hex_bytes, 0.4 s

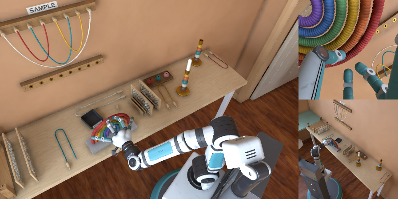R -146 1002 647, -55 0 84, 3 -100 1, 26, tips 0 -21 146, 113 -37 129, 12 17 146, -12 17 146, -112 -36 130. Base. Camera 1178, 3 78 62, 100 -4 0

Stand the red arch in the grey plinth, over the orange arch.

7F0872607800800800D51800800800800800800800800800800800800800800800800800800
